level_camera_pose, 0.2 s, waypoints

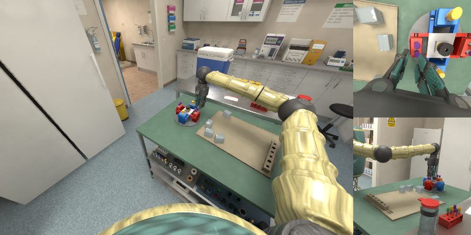R 176 491 740, 3 100 -1, -63 2 78, 24. Base. Head -12 40. Camera 649, 0 64 77, 100 0 0
R544623435503600499437502578024 B500500500 E500500

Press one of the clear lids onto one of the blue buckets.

R546623431502600499442502582033
